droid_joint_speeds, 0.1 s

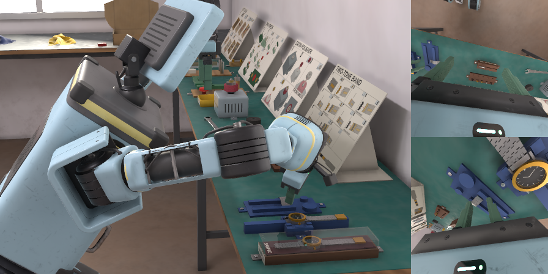R joints 150 35 -116 96 -50 54 81, 556 -90 57, 0 49 -87, -59 -71 -40, 32. L joints 163 47 -77 111 131 -115 76, 371 222 287, 0 0 -100, 0 100 0, 110. Torso joints 257. Base. Camera 145 -1510 693, 12 94 -31, 99 -13 0

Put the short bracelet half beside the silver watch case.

[0.07, -0.01, -0.20, 0.09, 0.31, -0.32, 1.41, 0.71, -0.01, 0.01, 0.00, 0.02, 0.00, 0.01, 0.01, 0.00, 0.005, 0.000, 0.000, 0.00]
